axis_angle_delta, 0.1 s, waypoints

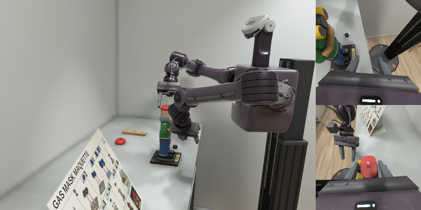R 456 -32 265, 15 68 -72, 98 -22 0, 59. L 358 77 142, -34 -61 -72, -87 49 0, 55. Base. Camera 548 1139 536, -4 -97 -22, -100 4 3

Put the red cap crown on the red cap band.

right position: 0.0 -0.4 0.4
left position: 0.0 0.0 0.0; rotation: 0.21 -0.93 -0.31 0.2
base: 0.0 0.0 0.0
